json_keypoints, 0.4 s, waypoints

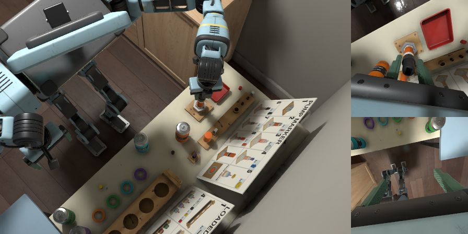R 333 -276 281, 0 0 -100, 0 -100 0, 110. L 514 237 124, 0 0 -100, 63 77 0, 36. Base. Camera 765 -255 1328, -21 28 -94, 74 67 3
{"right": {"points": [332.7, -275.6, 400.8, 332.7, -210.6, 280.8, 332.8, -340.6, 280.8]}, "left": {"points": [514.0, 237.8, 243.6, 531.8, 259.0, 123.6, 496.6, 216.0, 123.7]}, "base": [0.0, 0.0, 0.000]}

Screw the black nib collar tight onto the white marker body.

{"right": {"points": [332.7, -275.5, 400.8, 332.8, -210.5, 280.8, 332.8, -340.5, 280.8]}, "left": {"points": [513.7, 237.1, 243.7, 531.8, 263.7, 123.8, 496.3, 210.7, 123.6]}, "base": [-0.1, 0.0, 0.000]}
